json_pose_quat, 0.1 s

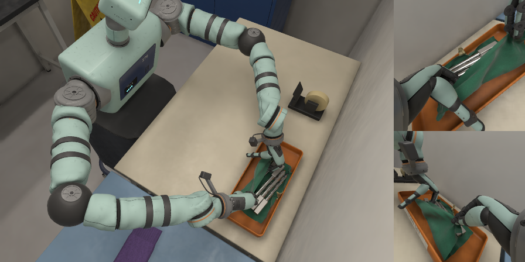R 632 -148 78, 1 54 -84, 90 36 24, 0, tips 9 41 104, 17 37 103, 1 43 108. L 634 -17 22, -29 -26 -92, -96 7 28, 45, tips 15 26 96, 16 -32 94, 4 -31 91. Base. Camera 654 -457 883, -28 44 -85, 85 52 -1
{"right": {"position": [0.632, -0.148, 0.078], "rotation": [0.147, -0.513, -0.810, -0.242], "gripper": 0.000, "thumb": [0.009, 0.041, 0.104], "index": [0.017, 0.037, 0.103], "middle": [0.001, 0.043, 0.108]}, "left": {"position": [0.634, -0.017, 0.022], "rotation": [0.198, 0.681, -0.705, -0.009], "gripper": 0.045, "thumb": [0.015, 0.026, 0.096], "index": [0.016, -0.032, 0.094], "middle": [0.004, -0.031, 0.091]}, "base": [0.000, 0.000, 0.000]}

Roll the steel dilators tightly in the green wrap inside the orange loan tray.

{"right": {"thumb": [0.014, 0.056, 0.098], "index": [0.016, 0.028, 0.099], "middle": [0.004, 0.032, 0.102]}, "left": {"position": [0.634, -0.014, 0.022], "rotation": [0.198, 0.681, -0.705, -0.010], "middle": [0.004, -0.033, 0.093]}}
